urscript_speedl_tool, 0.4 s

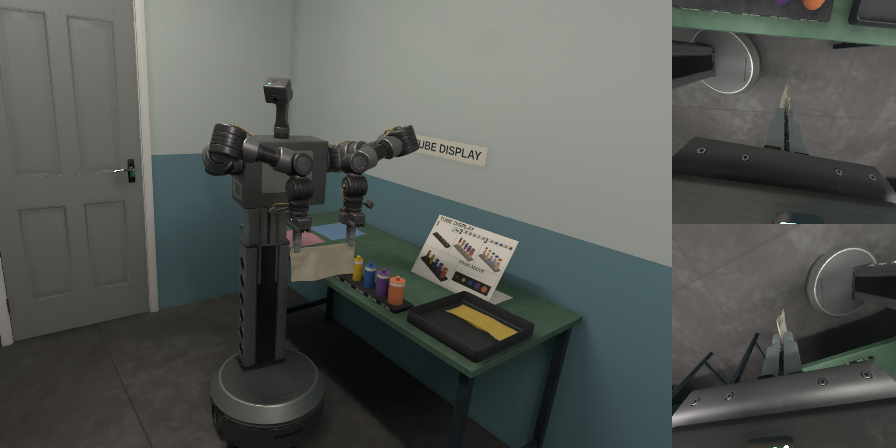R -95 554 1476, 0 100 0, -46 0 89, 3. L 90 554 1575, 0 100 0, 47 0 -88, 3. Base. Camera 1636, 2 30 95, 100 -7 0

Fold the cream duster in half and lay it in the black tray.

speedl(in_tool([0.000, 0.000, 0.000, 0.00, 0.00, 0.00]), a=5) # right
rq_move(246) # right
speedl(in_tool([0.000, 0.000, 0.000, 0.00, 0.00, 0.00]), a=5) # left
rq_move(243) # left
set_base([0.185, -0.001, -0.014])
